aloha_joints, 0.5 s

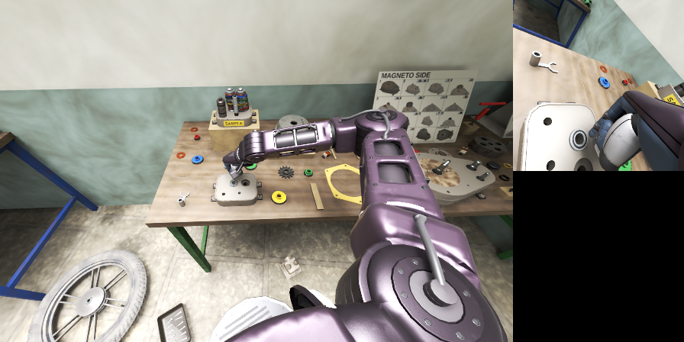R joints 85 56 -103 112 51 -49 53, 511 -162 77, 0 0 -100, 94 33 0, 0, tips 17 37 68, 15 40 105, 5 36 62, -8 34 56, -19 33 51. Torso joints 659. Base. Head -29 49. Camera 119 -40 558, 58 -31 -75, -48 -88 0
[1.487, 0.970, -1.801, 1.951, 0.894, -0.853, 0.926, 0.00, 0.017, 0.037, 0.068, 0.015, 0.040, 0.105, 0.005, 0.036, 0.062, -0.008, 0.034, 0.056, -0.019, 0.033, 0.051, 0.659, 0.000, 0.000, 0.000, -0.498, 0.849]

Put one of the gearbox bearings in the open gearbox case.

[1.432, 0.914, -1.829, 1.913, 0.796, -0.822, 1.007, 0.00, 0.018, 0.038, 0.068, 0.014, 0.040, 0.104, 0.005, 0.036, 0.063, -0.009, 0.034, 0.055, -0.019, 0.032, 0.051, 0.659, 0.000, 0.000, 0.000, -0.497, 0.849]
